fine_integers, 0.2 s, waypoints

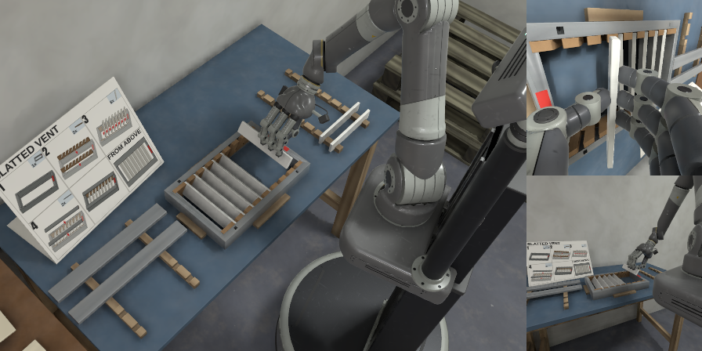R 443 -71 123, 16 63 -76, 28 71 64, 3, tips 0 -15 175, 30 10 178, 0 11 177, -30 11 178. Camera 76 880 1392, 22 -54 -81, -89 -46 6
44310,-7149,12288,4983,28624,10580,275,0,-1515,17522,3034,1030,17806,0,1090,17733,-3034,1091,17789

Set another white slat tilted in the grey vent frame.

44705,-5914,10899,3534,28656,11018,0,0,1341,15957,3034,-619,17023,0,-259,17087,-3034,-709,16989
